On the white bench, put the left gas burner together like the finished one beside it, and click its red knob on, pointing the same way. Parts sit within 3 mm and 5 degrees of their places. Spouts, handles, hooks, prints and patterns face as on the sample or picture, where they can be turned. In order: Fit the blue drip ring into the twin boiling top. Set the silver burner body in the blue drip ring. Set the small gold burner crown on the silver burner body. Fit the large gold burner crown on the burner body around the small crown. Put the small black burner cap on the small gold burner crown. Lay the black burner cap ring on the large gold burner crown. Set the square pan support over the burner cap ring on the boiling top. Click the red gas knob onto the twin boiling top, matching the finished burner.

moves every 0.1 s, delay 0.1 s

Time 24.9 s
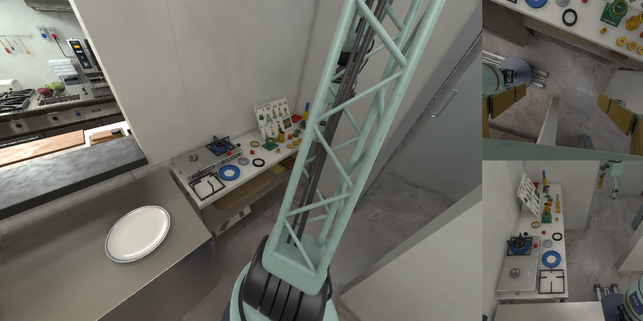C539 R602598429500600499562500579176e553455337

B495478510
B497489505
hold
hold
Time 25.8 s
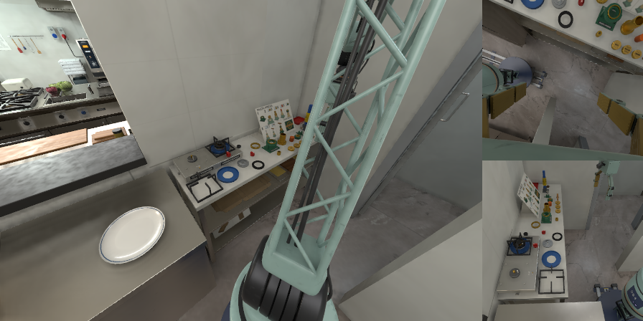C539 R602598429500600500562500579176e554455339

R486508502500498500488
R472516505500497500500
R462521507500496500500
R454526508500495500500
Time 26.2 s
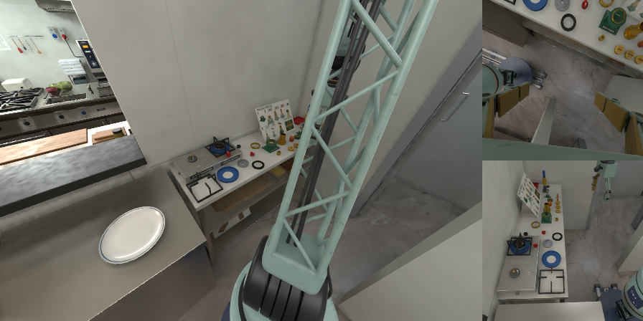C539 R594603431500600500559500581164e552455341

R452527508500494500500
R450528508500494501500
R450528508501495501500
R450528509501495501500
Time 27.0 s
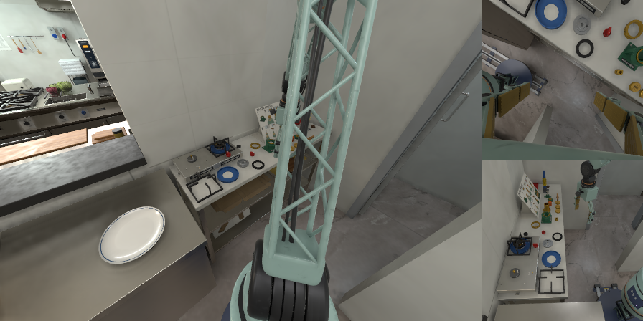C539 R553627438502600499545500589164e537459354

R450529508501495502500
R450529509501495502500
R450529508501494502500
R451529509501494502500
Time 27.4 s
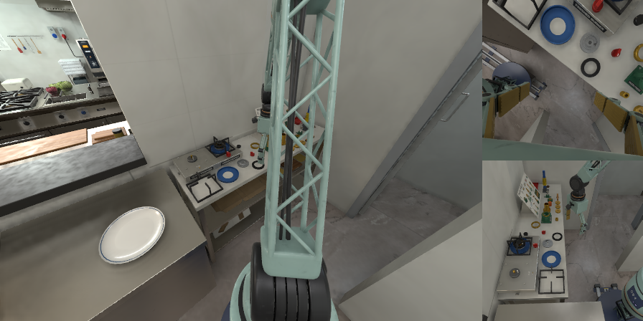C539 R532639441502600499538500592164e528464364

R451529509500494502500
R450530509500494502500
R450530508501494502500
R451530508501495502500
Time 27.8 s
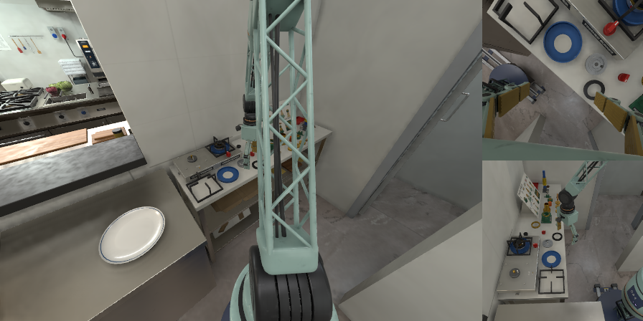C539 R511651445502600499530501595164e517471374

R451530509501495502500
R452531509501494502500
R453532508501494502500
R457532508501495502500
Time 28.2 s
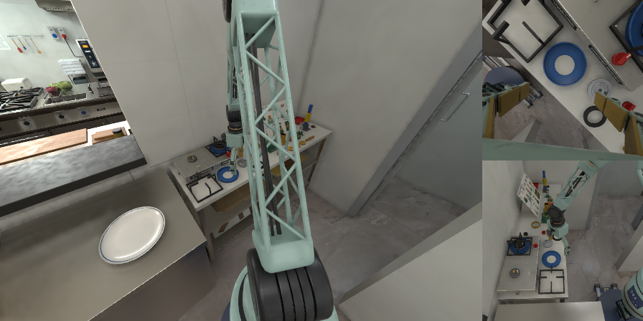C539 R491664448502600499522501598164e503480384

R462532508501495502500
R474526505
R486518503
R496509502
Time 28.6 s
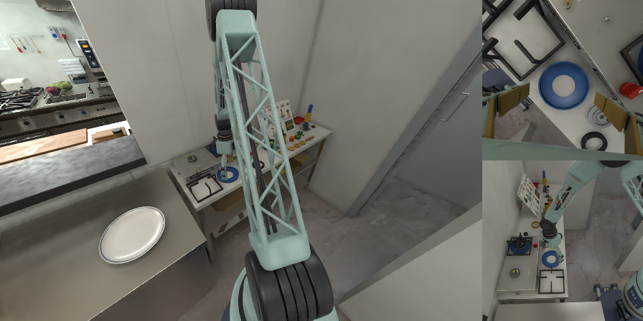C539 R478676450502600499517501599164e492489392

R499503501501499502500
hold
hold
R501506501
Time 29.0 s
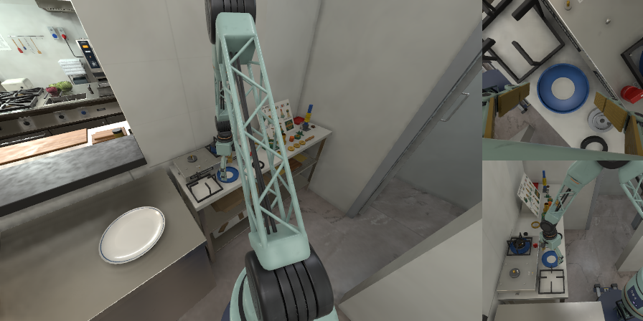C539 R477678450500600500516500599164e492491393

R501512501
R501516501
R500516501
R500513500
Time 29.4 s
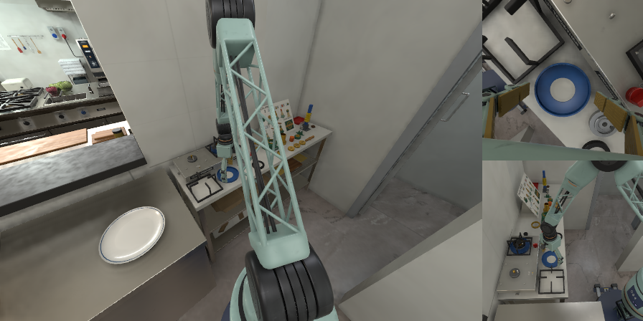C539 R477683451500600500516500599164e491493396

R500509500
R500503500
hold
hold
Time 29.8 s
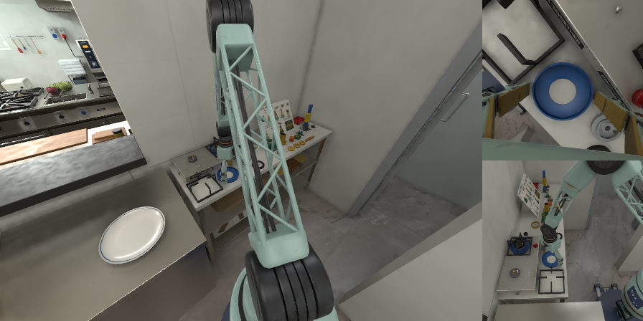C539 R477686451500600500516500599164e491496398

R500500500500500500476
hold
hold
hold
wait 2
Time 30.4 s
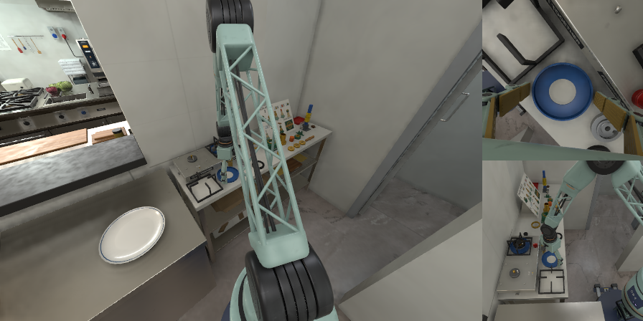C539 R477686451500600500516500599156e491496398

hold
hold
hold
hold
R500494500
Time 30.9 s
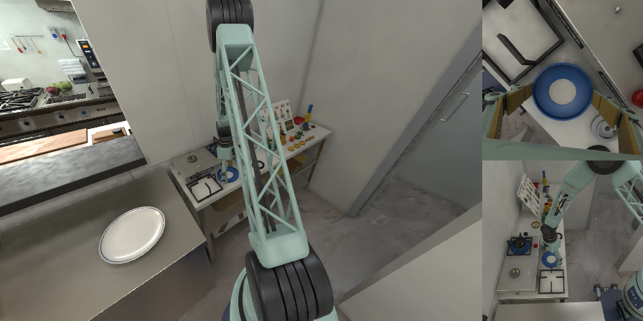C539 R477686451500600500516500599148e491496398

R500485500
R499471500500502500500
R497459501500503500500
R491452503499506500500
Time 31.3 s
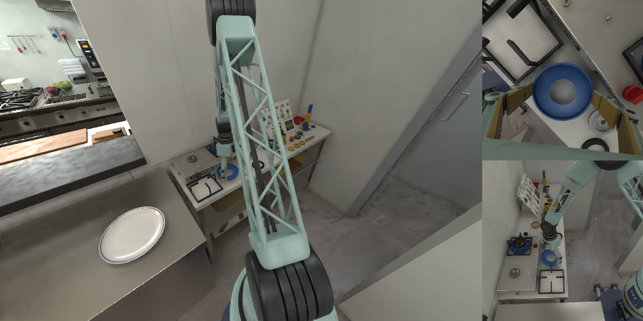C539 R477675451500600501518499598148e492489392

R483451507499509500500
R472458512499511500500
R463467515499511500500
R455478518500511500500
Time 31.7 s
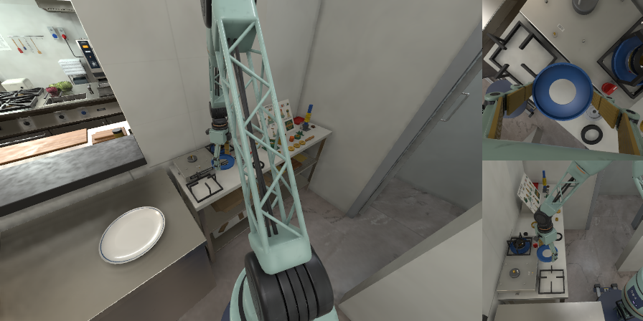C539 R466657455500600500532500595148e489482384

R451487520500510500500
R449495521501510501500
R448500521501511501500
R448503520501511502500
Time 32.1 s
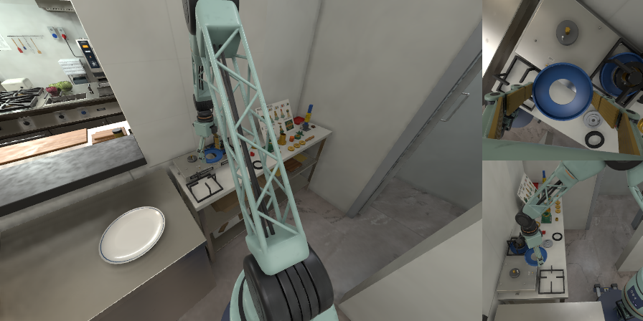C539 R445654464501600499547500588148e477488386

R449505521501510502500
R450507521501510502500
R451508520502511501500
R456510518502510501500
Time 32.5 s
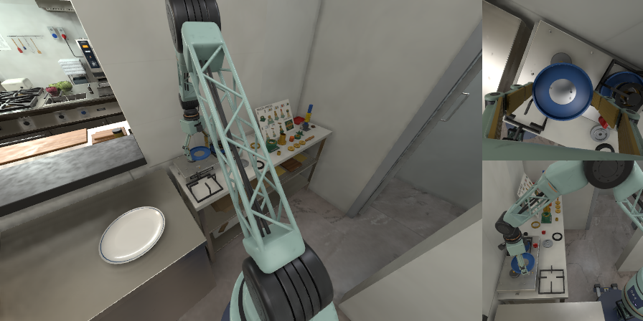C539 R425656472501600498561500580148e465498391

R462510515502508502500
R475510510501505502500
R486509506501503502500
R495506503
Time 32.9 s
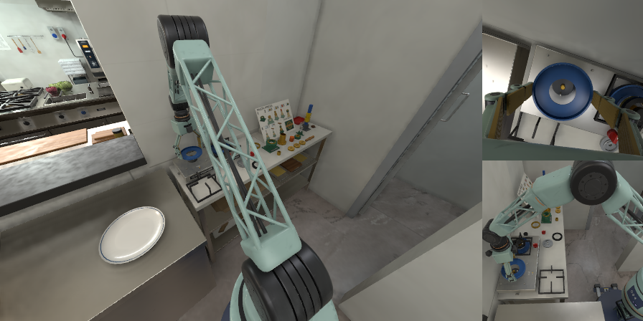C539 R413660476501600499567500574148e459505393

hold
hold
hold
R501506500
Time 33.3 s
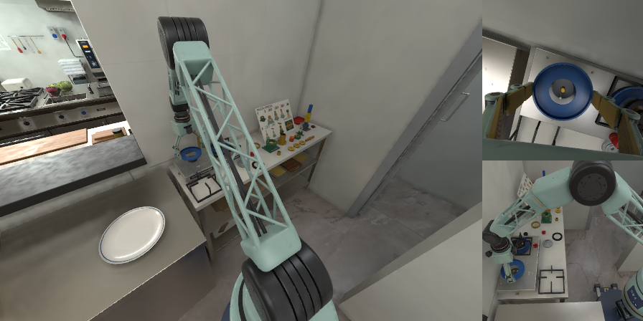C539 R412661477500600500567500574148e459506394

R501513500
R501520501
R501521500
R500519500
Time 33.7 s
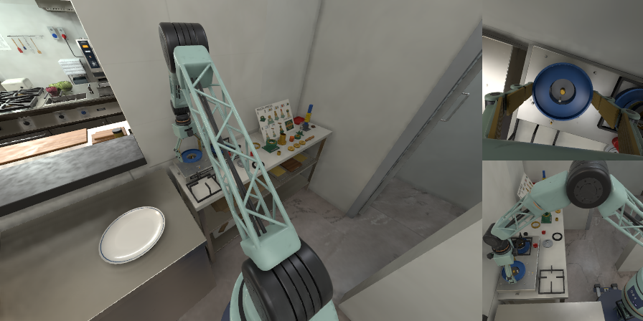C539 R413668477500600499567501574148e457510397

R500516500
R500510500
R500506500501500500515
R500503500
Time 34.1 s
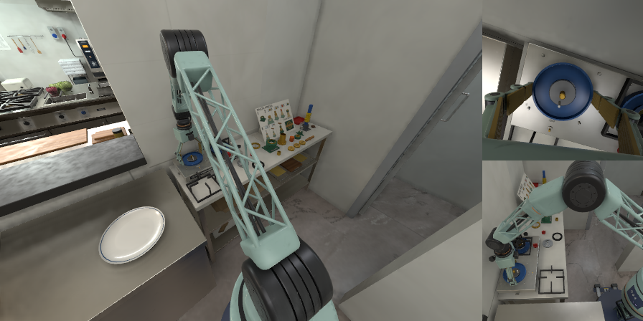C539 R413673477500600499567500574148e457512398

hold
hold
hold
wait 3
R500493500
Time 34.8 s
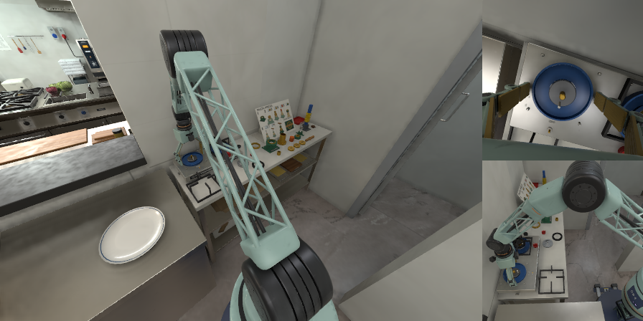C539 R413674477500600500567500574164e456513398

R500485500
R502470499
R505460500500501500460
R513453500499503500460
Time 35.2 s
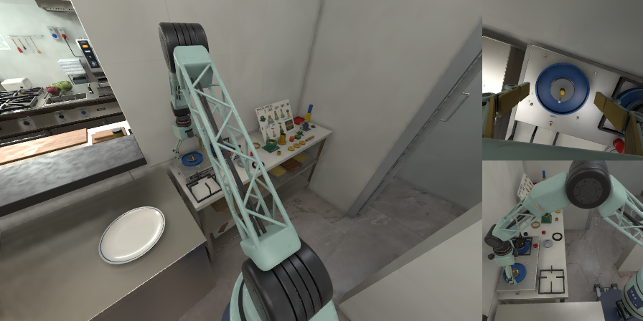C539 R413665477500600500567500574164e458509396

R523454501499505500460
R536464502499506500500
R546475502499505500460
R552488503499505499461
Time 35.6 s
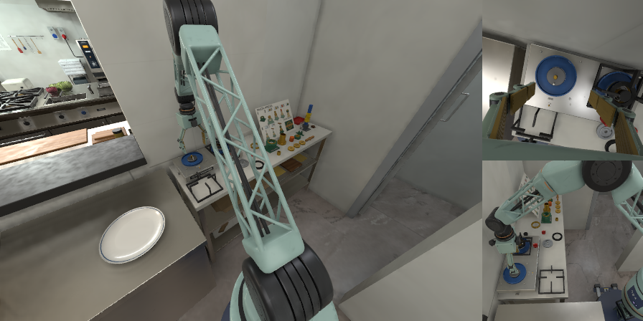C539 R425648478499600501573500569134e466497390

R555496502499506499500
R556502502499506499500
R556506503499505499500
R555509503500505499500
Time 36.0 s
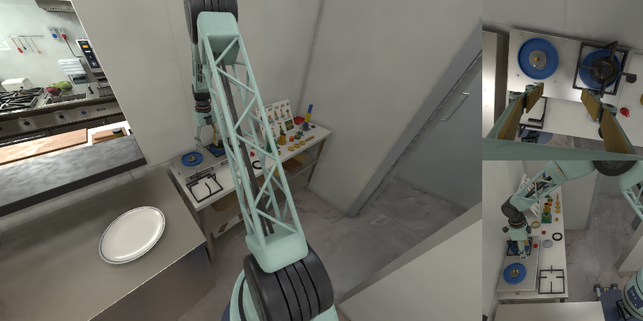C539 R448646479499600500578501563102e480491390

R554512502500506499500
R554513502500506498500
R553515502499505498500
R552517502500505498500
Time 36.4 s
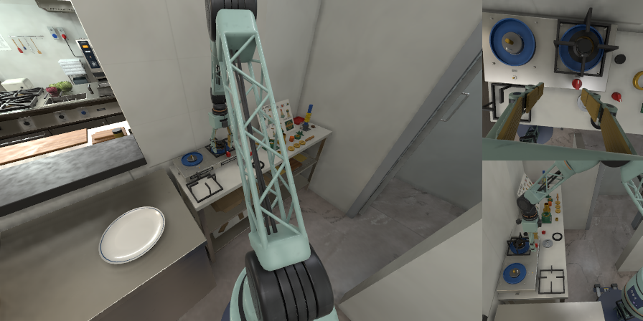C539 R473652480499600500583501556102e495490393

R553519502500506499500
R550523501500506499500
R548527502500505499500
R539532502500505498500
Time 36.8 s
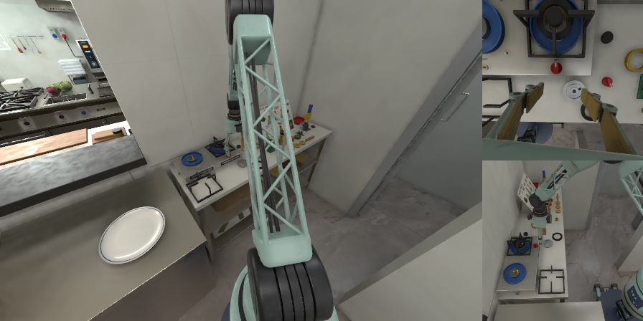C539 R494662480498600500587502549102e506493398

R529534501500505498500
R515530500
R507519500
R501508500501500499500
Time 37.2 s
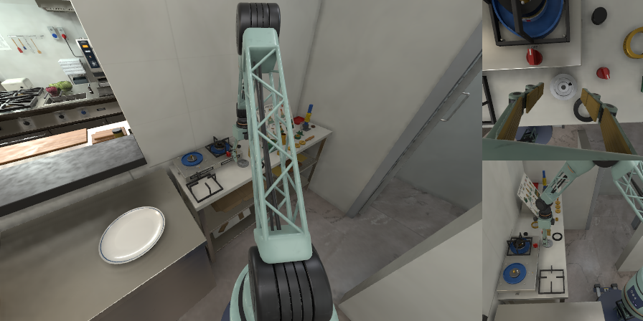C539 R502673481499600499589501545102e510498404

R500503500
hold
hold
R499506501
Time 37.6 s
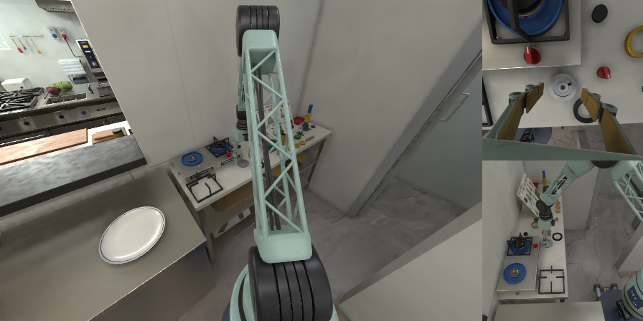C539 R503674481500600500589500545102e510499405

R499512502
R500518502
R500518500
R500515499
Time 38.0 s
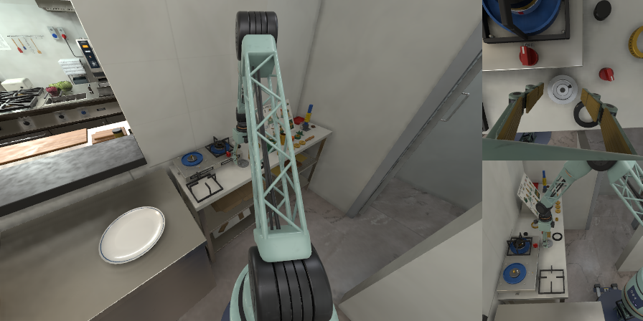C539 R503680481500600499589500545102e510504408

R500509500
hold
R500501500
R500501500500500500476
hold
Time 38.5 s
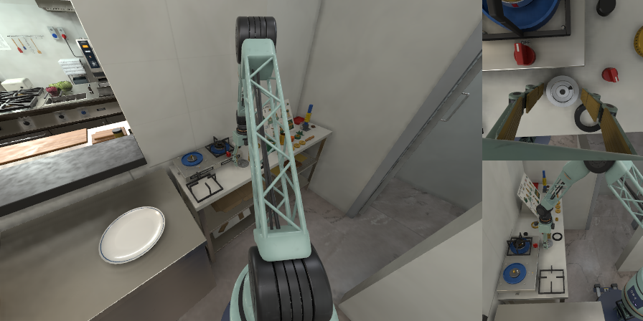C539 R503683481500600500589500545102e510505409

R500500500
hold
hold
hold
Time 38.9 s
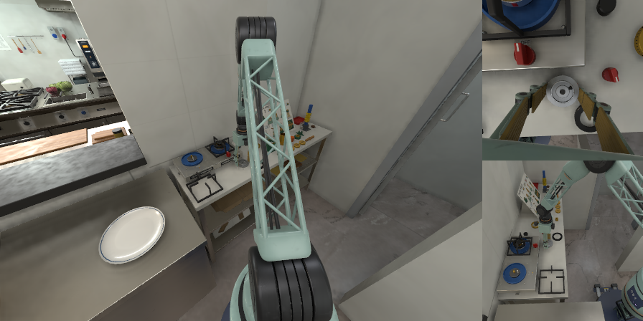C539 R503683481500600500589500545085e510505409

hold
R500500500500500500492
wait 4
R500494500
R500486500
R499472500500503500500
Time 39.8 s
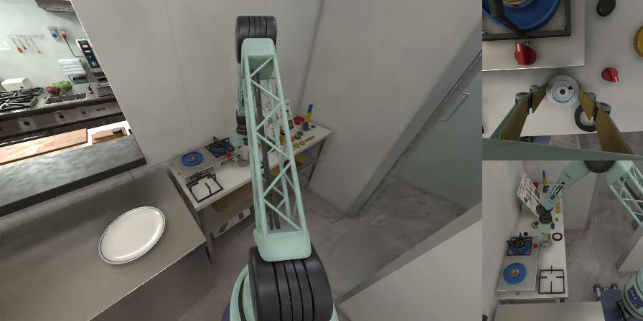C539 R503680481500600500589500545085e510503408

R496460500500507500500
R488453499500516500500
R480452500500524500500
R470459499499529500500
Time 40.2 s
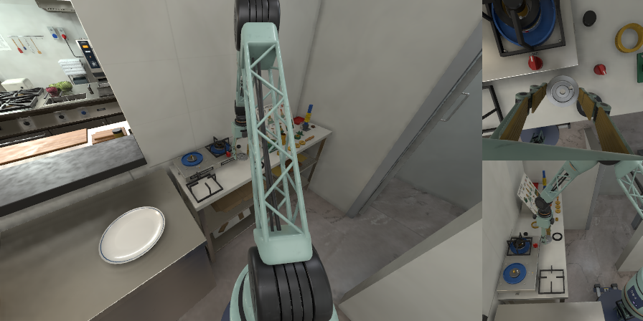C539 R499665481500600501596500529085e509495401

R461466498498530500500
R453476498499529500500
R449483498499529500500
R447489498500529501500
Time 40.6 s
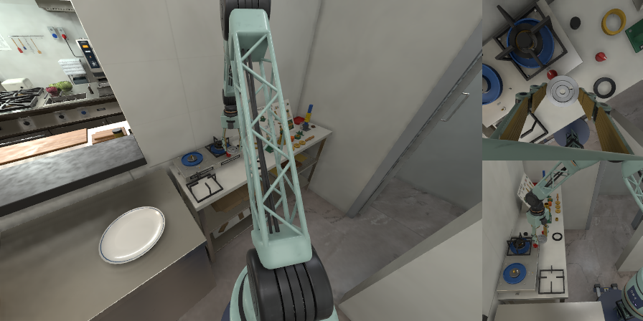C539 R482652480501600500599499486085e501489394

R447494498500529501500
R447496498500529502500
R447498498500530502500
R447500498501530502500
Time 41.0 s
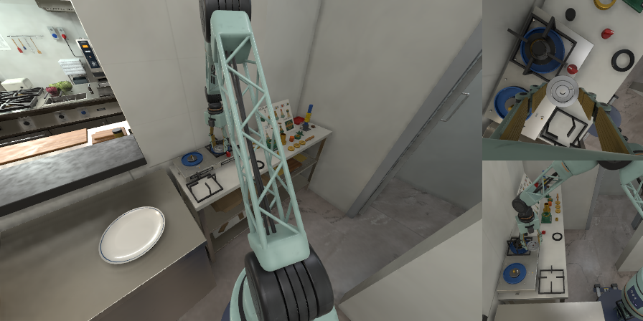C539 R460649479501600500584499446085e488490392

R446502498501529501500
R445503498500529501500
R446504498500529501500
R447507498500530502500
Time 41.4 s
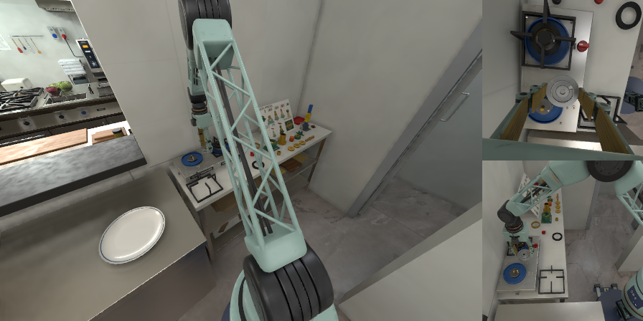C539 R438650478501600499553499415085e476494391

R448508498501529502500
R455510498501526501500
R464513498501521501500
R478513499501514502500
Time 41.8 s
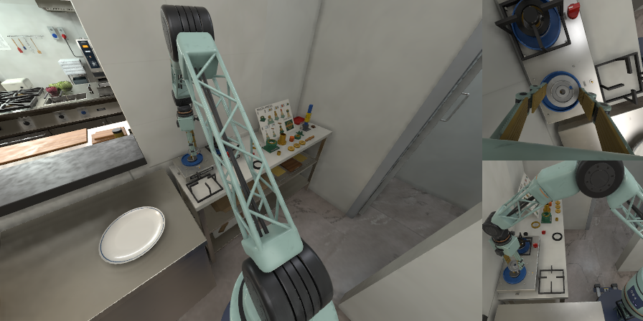C539 R417654477502600499515499401085e463501392

R489512500501506502500
hold
R500502500500500501500
R501499500
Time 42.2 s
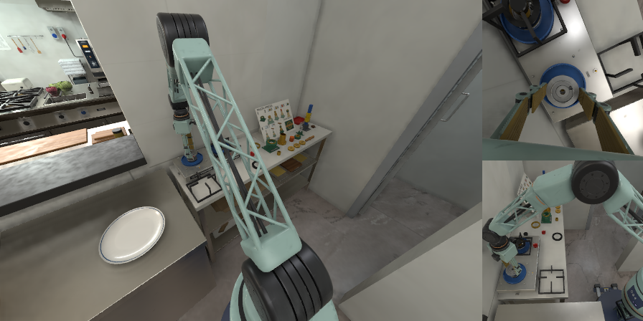C539 R413658477500600500507500400085e459504393

hold
R500500500
R500504501
R500509501
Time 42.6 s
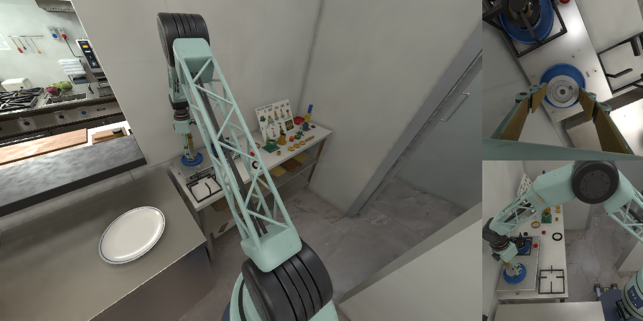C539 R413658477500600500507500400085e459504393

R501512500
R501513500
R500513500
R500513500
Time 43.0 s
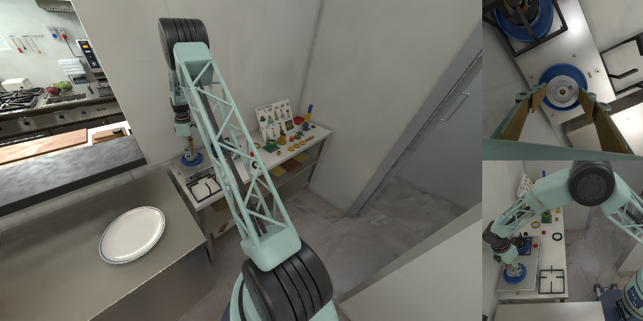C539 R413664477500600500507500400085e458507395

R500509500
R500505500500500500516
R500502500
hold
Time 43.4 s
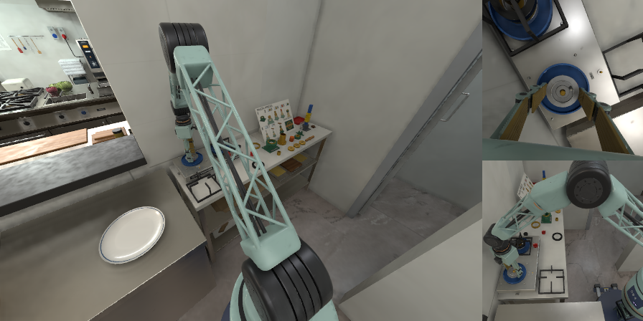C539 R413667477500600500507500400094e458509396

hold
hold
hold
R500493500
R501485500
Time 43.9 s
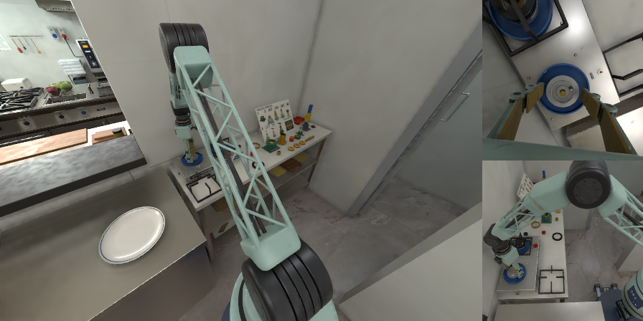C539 R413666477500600500507500400102e458509396

R505470501501499500500
R512461503500498500460
R527460505500494500460
R540469508499490500460
